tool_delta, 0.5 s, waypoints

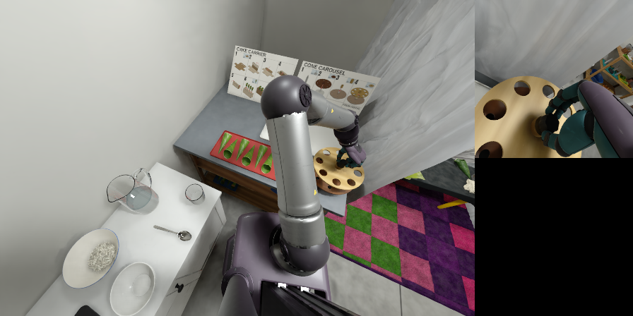R 476 605 357, 0 100 1, 85 1 -52, 24, tips 14 25 124, 24 64 125, 6 64 125, -10 43 56, -22 42 51. Base. Head 8 58. Camera 759, 0 85 53, 100 0 0

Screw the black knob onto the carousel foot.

R499499501500501632485t504518495i498490497m500493498r500500500l500500500 B500500500
